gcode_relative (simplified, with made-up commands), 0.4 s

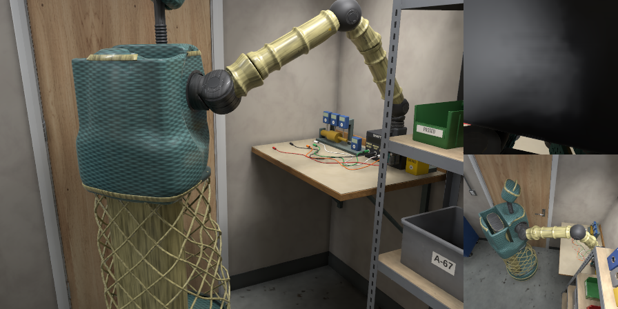R 559 -797 44, -1 2 -100, -69 -72 0, 11. Base. Camera -1254 -851 564, 88 39 -28, 40 -92 -2

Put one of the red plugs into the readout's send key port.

G91 G1 X-5.4 Y4.2 Z-1.0 A-0.1 B0.5 C0.0 S0.0
